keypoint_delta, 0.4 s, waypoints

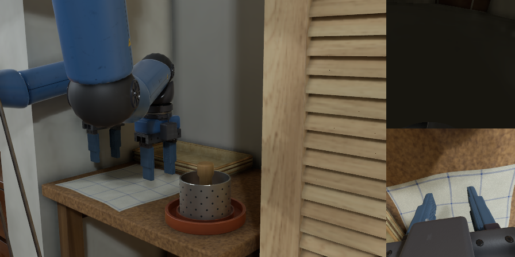R -79 276 932, 0 100 0, -70 0 -71, 52. L -228 275 1080, 0 100 0, 70 0 71, 51. Base. Camera 330, 0 19 98, 100 1 0

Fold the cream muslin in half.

R503539500496500500496499500 L501522500 B500500500
